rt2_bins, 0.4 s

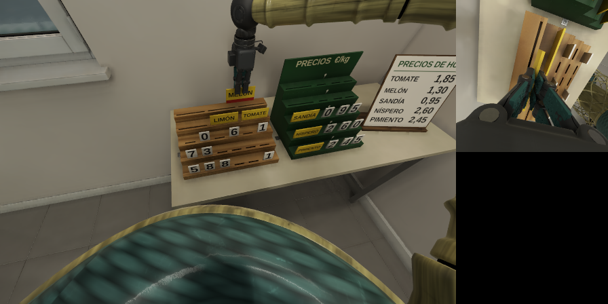R 683 154 239, 0 1 -100, -87 -50 0, 4. Base. Head 18 53. Camera 121 22 602, 57 19 -80, 31 -95 0

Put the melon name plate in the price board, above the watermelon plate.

0 155 56 132 128 128 128 255 128 128 128 128 128
